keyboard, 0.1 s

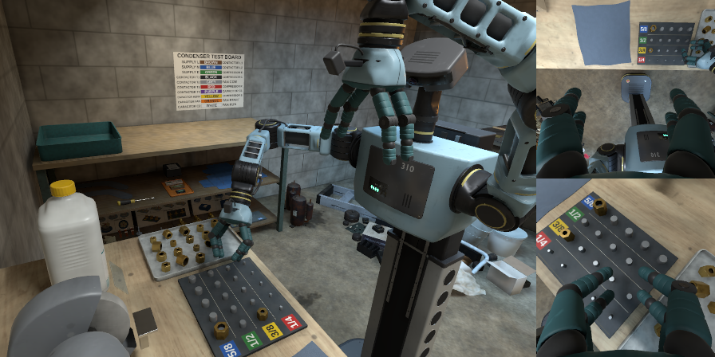R -79 507 697, -15 81 -57, -96 0 26, 32, tips 19 -24 131, 19 24 131, -19 24 131, -19 -24 131. L 152 129 478, 0 100 0, -52 0 86, 112, tips 19 66 131, 19 -66 131, -19 -66 131, -19 66 131. Base. Camera 581, 2 38 92, 100 -5 0

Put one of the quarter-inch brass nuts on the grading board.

R> a11 f3 w18 q2
